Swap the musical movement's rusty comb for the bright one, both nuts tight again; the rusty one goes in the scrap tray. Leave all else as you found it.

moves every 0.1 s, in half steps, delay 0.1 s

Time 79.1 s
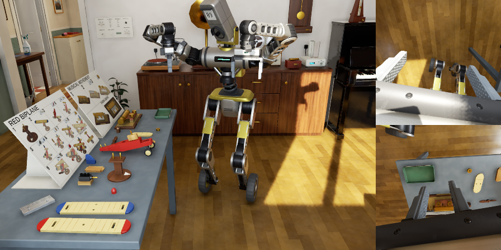C521 R471579657501600500501500400038e443535722 L564576594500600500407500536110e619534638

R435520508502616501500e490506525
R437524509502614501500e490508523
R438528507499614502500e487514520
R439530506499614502500e485524516
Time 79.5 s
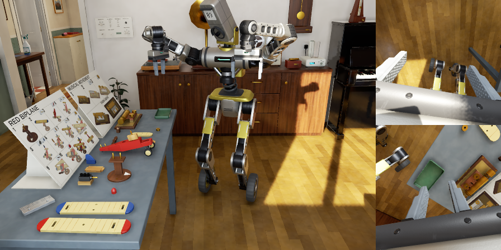C521 R457584658500600500425501433038e440536728 L564576594500600500407500536110e619534638

R441534507500614500500e481534511
R443536508500614500500e483532512
R445540508500614500500e483534509
R447542506500614500500e485532509
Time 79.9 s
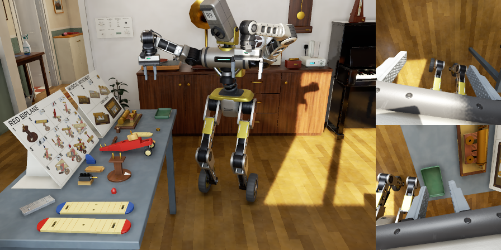C521 R444591660500600500401500512038e437542731 L564576594500600500407500536110e619534638

R449544506500616500500e485534509
R452546506502616501500e488530506
R455550505502614501500e489530504
R456554504500614500500e491530505
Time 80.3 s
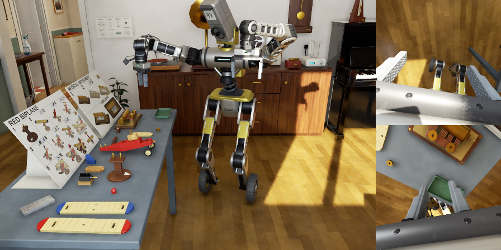C521 R433600661500600500444500583038e433549733 L564576594500600500407500536110e619534638

R459556503500614500500
R463556504500614500500
R465556506499616502500e492530504
R468558505500616503500
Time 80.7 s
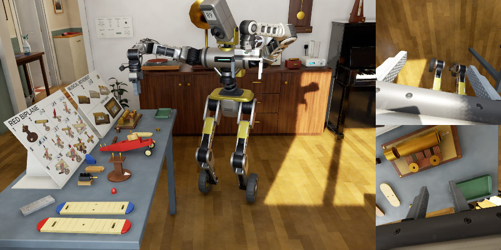C521 R424612662501600500525500597038e432555733 L564576594500600500407500536110e619534638

R472554503500614500500
R479546501500606500500
R489526501500568500500
R497508500500526500500
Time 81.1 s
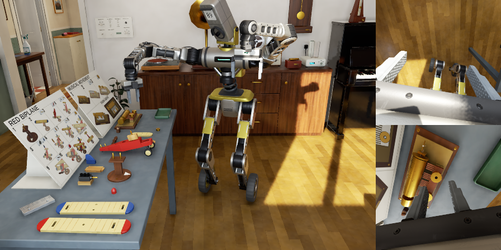C521 R418624662500600500588500547038e431560733 L564576594500600500407500536110e619534638

hold
hold
R498530499500510500500
R498558499500520500500
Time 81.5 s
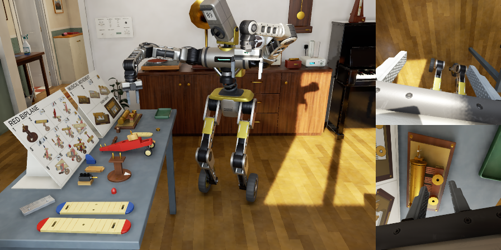C521 R418625662500600500593500536038e431560733 L564576594500600500407500536110e619534638

R498562499500524500500
R500546500499524502500
R500528500500516500500
R500514500
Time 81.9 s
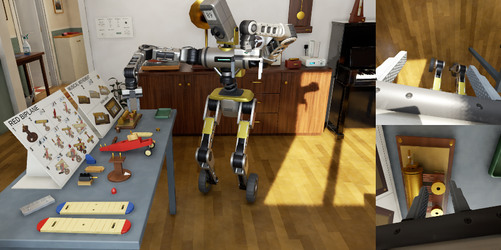C521 R418636662500600500598500521038e430563731 L564576594500600500407500536110e619534638

hold
hold
R500500500499500502474
hold
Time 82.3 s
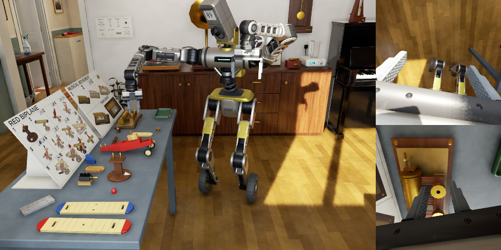C521 R418638662500600500598500518038e430564730 L564576594500600500407500536110e619534638

R500500500500500500500
hold
hold
hold
R500500500500452500500
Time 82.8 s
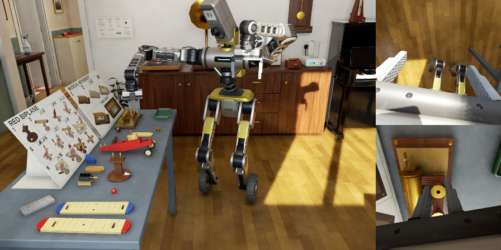C521 R417638662500600500598500518024e430564731 L564576594500600500407500536110e619534638

R500500500500402500500
R500500500500382500500
R500500500500382500500
R500500500500382500500
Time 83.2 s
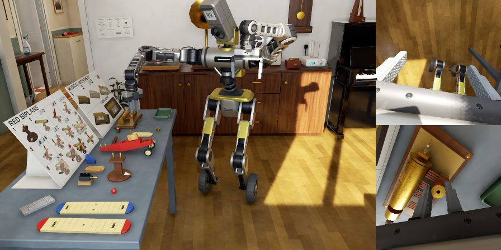C521 R418638662500600500565500576023e430565731 L564576594500600500407500536110e619534638

R500500500500382500500
R500500500500380500500
R500500500500380500500e500500500
R500500500500382500500
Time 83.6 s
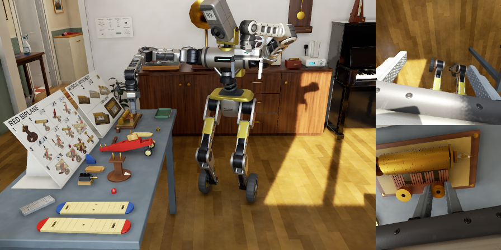C521 R418638662500600500484500599023e430567731 L564576594500600500407500536110e619534638

R500500500500382500500
R500500500500380500500
R500500500500380500500e500500500
R500500500500382500500
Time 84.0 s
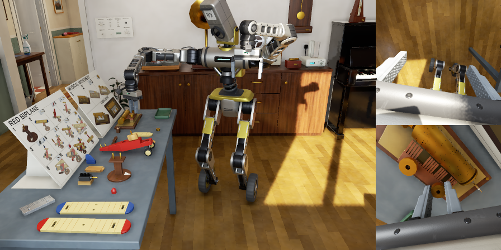C521 R418638662500600500414500550023e430567731 L564576594500600500407500536110e619534638

R500500500499382502500
R500500500499380502500
R500500500500380500500e501496498
R500500500500382500500
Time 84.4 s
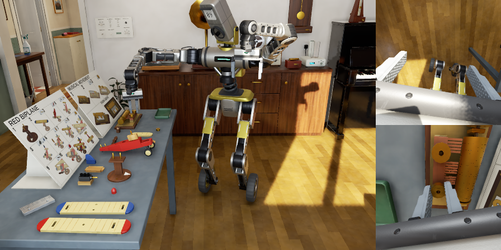C521 R417638662500600500406500466023e430568732 L564576594500600500407500536110e619534638

R500500500500382500500
R500500500500380500500
R500500500500380500500
R500500500500382500500
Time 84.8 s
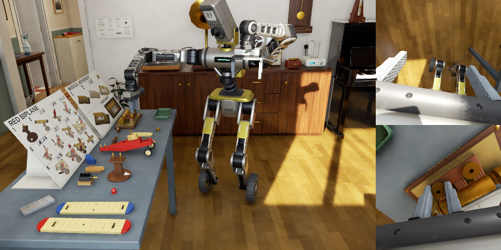C521 R417638662500600500456500410023e430568732 L564576594500600500407500536110e619535638

R500498500499382502500e500494500
R500498500499380502500
R500498500500380500500
R500498500500382500500
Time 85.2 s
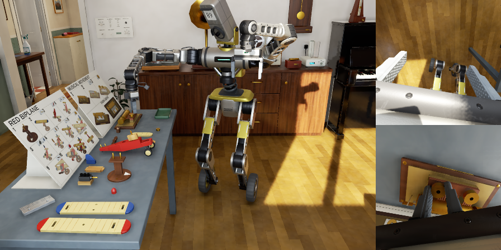C521 R417638662500600500551500414023e430568732 L564576594500600500407500536110e619534638

R500498500500390500510
R500498500500430500500
R502500501500474500500
hold
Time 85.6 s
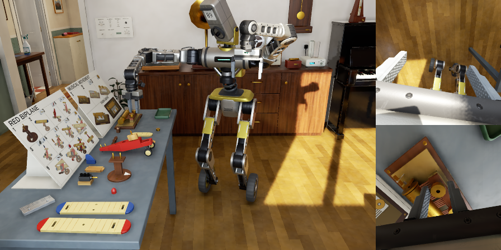C521 R418637662500600500592500461033e430569732 L564576594500600500407500536110e619534638

R500502500500508500500
R499500502500550500500
R500500500500596500500e500496500
R500500500500616500500
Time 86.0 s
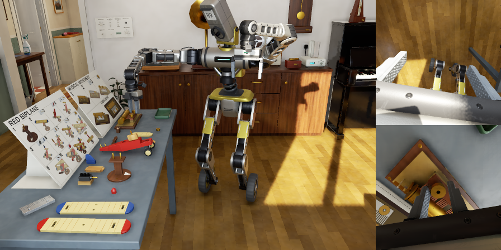C521 R418637662500600500580500440033e430569732 L564576594500600500407500536110e619534638

R500500500500620500500
R500500500500622500500e501492498
R500500500500622500500
R500498497500620500500
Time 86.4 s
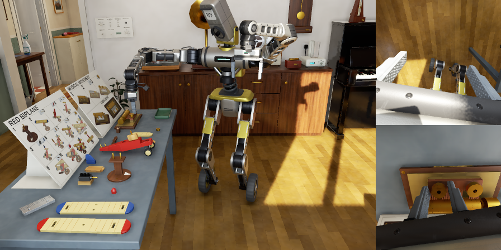C521 R418638662500600500504500400033e430568732 L564576594500600500407500536110e619534638

R500500500500620500500
R500500500500622500500
R500500500500622500500
R500500500500622500500e501492498
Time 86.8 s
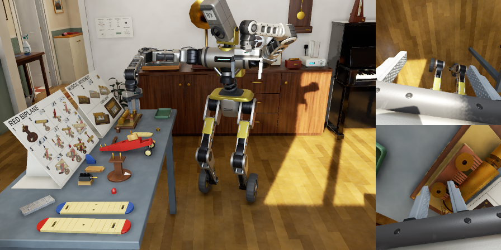C521 R417637662500600500425500434033e430568732 L564576594500600500407500536110e619534638

R500500500500620500500
R500500500500620500500
R500500500500622500500
R500500500500622500500
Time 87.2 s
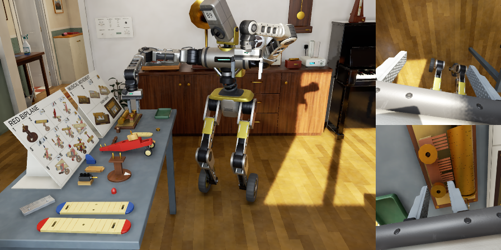C521 R418637662500600500402500518033e430567731 L564576594500600500407500536110e619534638

R500500500500620500500e501492498
R500500500500620500500
R500500500500622500500
R500500500500622500500
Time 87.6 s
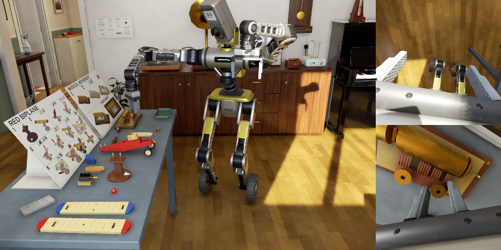C521 R418637662500600500452500588033e430566731 L564576594500600500407500536110e619534638

R500500500500622500500
R500500500500622500500e500496500
R500500500500620500500
R500500500500620500500
